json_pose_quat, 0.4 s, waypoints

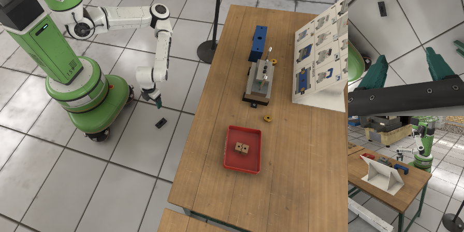R 651 -39 637, 1 0 -100, 97 -24 1, 74. Base. Camera 1084 -498 1561, -28 40 -87, 90 44 -8
{"arm": {"position": [0.651, -0.039, 0.637], "rotation": [0.002, 0.786, 0.618, 0.002], "gripper": 0.074}, "base": [0.000, 0.000, 0.000]}

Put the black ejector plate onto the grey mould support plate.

{"arm": {"position": [0.650, -0.039, 0.544]}}
